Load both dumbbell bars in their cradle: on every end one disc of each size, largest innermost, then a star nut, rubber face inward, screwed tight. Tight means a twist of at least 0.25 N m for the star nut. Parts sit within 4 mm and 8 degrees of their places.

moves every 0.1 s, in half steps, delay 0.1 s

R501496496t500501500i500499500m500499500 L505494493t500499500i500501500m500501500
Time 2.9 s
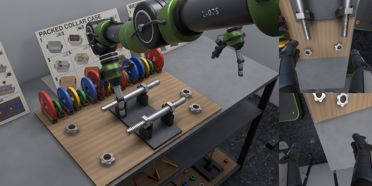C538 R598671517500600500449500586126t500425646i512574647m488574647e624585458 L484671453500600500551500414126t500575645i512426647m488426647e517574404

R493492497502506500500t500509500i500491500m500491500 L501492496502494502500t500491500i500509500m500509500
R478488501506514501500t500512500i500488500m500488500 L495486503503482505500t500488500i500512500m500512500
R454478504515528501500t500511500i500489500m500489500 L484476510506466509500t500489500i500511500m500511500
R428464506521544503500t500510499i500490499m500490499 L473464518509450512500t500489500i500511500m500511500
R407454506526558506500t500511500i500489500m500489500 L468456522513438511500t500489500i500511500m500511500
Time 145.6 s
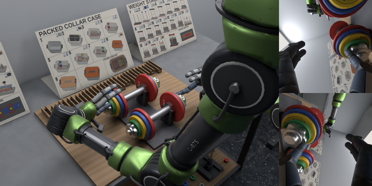C538 R551677485420499440524408470102t500439645i512558647m488558647e629664433 L483675462568499573470591529101t500561645i512442646m488442646e524660371

R559484552t500465485i500510500m500510500 L441482448496500499500t500522494i500490500m500490500
R578482564502500500500t500471487 L424474435500498502500t500516497m500490500
R579472560502500502500t500510506 L424466437505498505500t500499502
R570472548t500524513 L438466444507498505500t500489505
R545482529502500502500t500524512 L461478462t500488505
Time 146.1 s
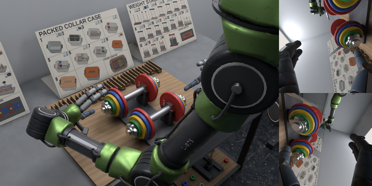C538 R562673496420499440523408469126t500411637i512568647m488568647e628663439 L470671452567499574470591528126t500579642i512432646m488432646e518658370

R524490515t500514506
hold
hold
Lt500499500
L502498498
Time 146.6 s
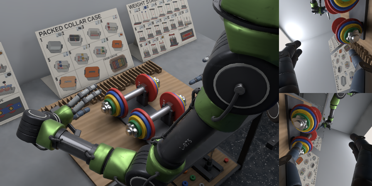C538 R566671499420499440524408469121t500430645i512568647m488568647e629663442 L467669448567499574469590530121t500570646i512432646m488432646e515657369

hold
hold
hold
L502500500
hold
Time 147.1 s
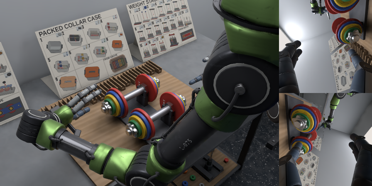C538 R566671499420499440524408469121t500430646i512568647m488568647e629663442 L467669448567499574469590530120t500569646i512432646m488432646e515657369

hold
hold
hold
hold
hold
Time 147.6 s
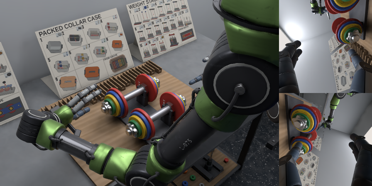C538 R566671499420499440524408469121t500430646i512568647m488568647e629663442 L467669448567499574469590529120t500569646i512432646m488432646e515657369

done
